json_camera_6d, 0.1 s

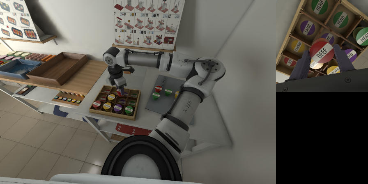R -110 -10 575, 1 66 75, 56 62 -55, 48. Base. Camera 535, 0 -65 -76
{"arm": {"position": [-0.110, -0.010, 0.575], "rotation": [0.830, -0.426, 0.361, 0.558, 0.623, -0.548], "gripper": 0.048}, "base": [0.000, 0.000, 0.000]}

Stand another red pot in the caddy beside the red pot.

{"arm": {"position": [-0.164, -0.011, 0.578], "rotation": [0.830, -0.426, 0.361, 0.558, 0.626, -0.545], "gripper": 0.046}, "base": [0.000, 0.000, 0.000]}
